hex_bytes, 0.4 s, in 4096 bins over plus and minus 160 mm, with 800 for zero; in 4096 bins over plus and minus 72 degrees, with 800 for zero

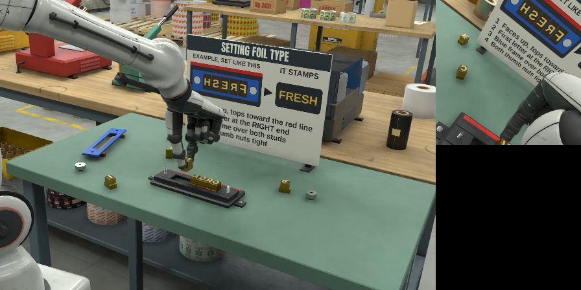R -52 472 1094, 1 100 2, 48 -2 88, 7, tips 21 44 177, 22 82 178, 10 64 89, -15 61 79, -31 60 72. Base. Camera 553, 2 37 93, 100 -4 0

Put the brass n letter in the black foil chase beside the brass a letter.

7F57F78138098057FFFFF800800800800800800800800800800800800800800800800800800
